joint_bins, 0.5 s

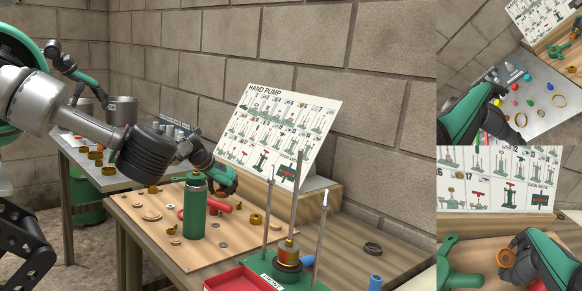R joints 65 29 -79 77 24 -58 104, 651 -102 41, 23 32 -92, 84 -55 2, 27, tips 15 17 124, 15 75 126, 6 44 69, -10 40 61, -21 40 55. L joints -10 55 34 138 59 -90 23, 384 349 241, 0 0 -100, -100 0 0, 96, tips 15 12 123, 21 -106 124, 4 -106 125, -12 -107 122, -28 -104 102. Torso joints 263. Camera -24 -956 501, 58 77 -27, 81 -59 6

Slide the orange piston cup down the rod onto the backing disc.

144 175 144 183 156 98 116 34 128 128 128 128 128 128 128 128 125 128 129 126 128 129 126 128 128 128 128 128 128 128 255 128 128 128 128 128 128 128 128 128 128 128 128 128 128 128 128
